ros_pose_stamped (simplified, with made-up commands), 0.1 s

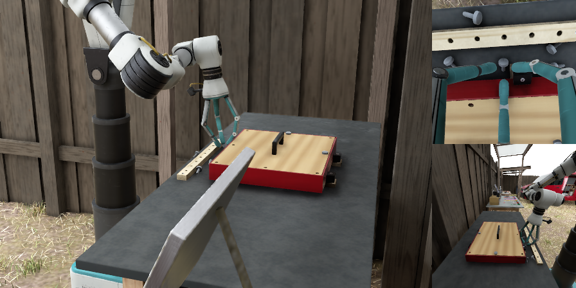R 372 48 46, 17 0 -98, 52 85 9, 24, tips 0 -20 199, 17 10 199, -14 8 199. Base. Camera 883 -1418 521, -33 90 -30, 94 34 0
pose: {position: {x: 0.3720, y: 0.0484, z: 0.0460}, orientation: {x: 0.271, y: 0.959, z: 0.024, w: 0.084}}
gripper: {position: 0.0244}
thumb: {thumb_x: 0.0000, thumb_y: -0.0198, thumb_z: 0.1993}
index: {index_x: 0.0172, index_y: 0.0102, index_z: 0.1993}
middle: {middle_x: -0.0139, middle_y: 0.0079, middle_z: 0.1987}
base: {forward: 0.0000, left: 0.0000, turn_left: 0.000}

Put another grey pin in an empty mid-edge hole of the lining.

pose: {position: {x: 0.3734, y: 0.0481, z: 0.0444}, orientation: {x: 0.271, y: 0.959, z: 0.024, w: 0.083}}
gripper: {position: 0.0282}
thumb: {thumb_x: 0.0000, thumb_y: -0.0198, thumb_z: 0.1996}
index: {index_x: 0.0174, index_y: 0.0105, index_z: 0.1994}
middle: {middle_x: -0.0188, middle_y: 0.0108, middle_z: 0.1997}
